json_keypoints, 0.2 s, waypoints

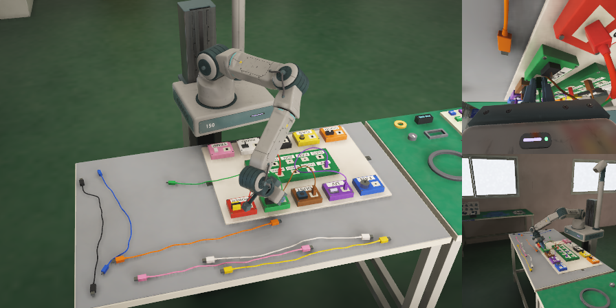R 551 49 50, -24 59 -77, -93 -37 2, 11. Base. Camera 1670 -578 1241, -73 29 -62, 37 93 0
{"arm": {"points": [580.5, -21.1, 142.9, 565.6, 54.8, 49.9, 536.9, 43.5, 50.4]}, "base": [0.0, 0.0, 0.000]}

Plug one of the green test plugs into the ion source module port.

{"arm": {"points": [580.7, -21.8, 142.2, 570.1, 56.6, 49.7, 532.5, 41.7, 50.3]}, "base": [-0.1, 0.0, 0.000]}
